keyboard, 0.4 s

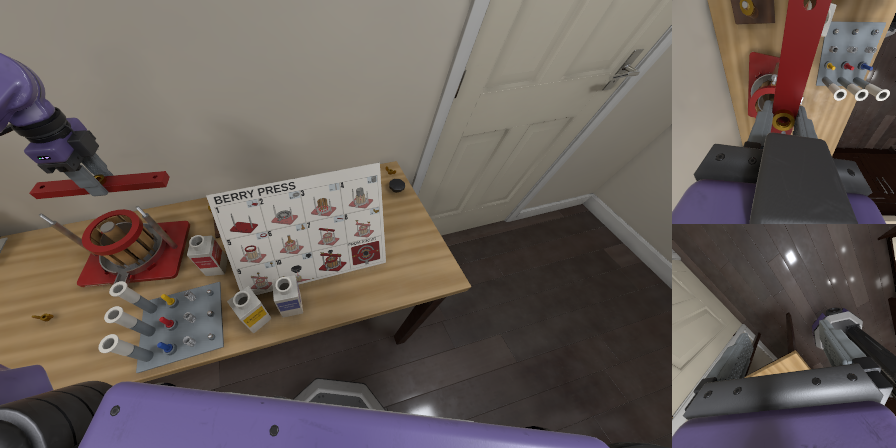R 706 373 260, 0 100 0, -15 0 -99, 94. L -493 410 399, 0 100 -1, 12 -1 -99, 32. Base. Head 6 54. Camera 726, 0 81 58, 100 0 0

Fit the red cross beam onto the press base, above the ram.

L> a76 f57 w8 e1 x31
